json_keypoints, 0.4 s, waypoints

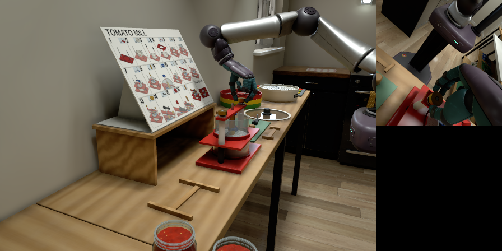R 507 97 185, 0 0 -100, -99 -12 0, 24, tips 15 27 124, 24 66 126, 7 66 125, -10 40 66, -21 39 60. Base. Camera 195 1102 395, 44 -85 -29, -89 -46 0
{"arm": {"points": [507.2, 96.8, 305.3, 529.1, 99.2, 185.4, 485.5, 93.9, 185.3], "thumb": [14.9, 26.8, 124.4], "index": [23.6, 65.7, 125.6], "middle": [6.7, 65.8, 125.1], "ring": [-9.7, 40.4, 66.1], "little": [-21.0, 38.8, 59.9]}, "base": [0.0, 0.0, 0.000]}

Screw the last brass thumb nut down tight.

{"arm": {"points": [507.0, 96.8, 305.3, 520.0, 98.0, 185.3, 494.5, 94.9, 185.3], "thumb": [15.9, 41.0, 120.8], "index": [23.0, 57.9, 123.1], "middle": [5.6, 59.6, 122.7], "ring": [-9.7, 40.4, 63.1], "little": [-21.0, 38.8, 56.9]}, "base": [0.0, 0.2, 0.000]}
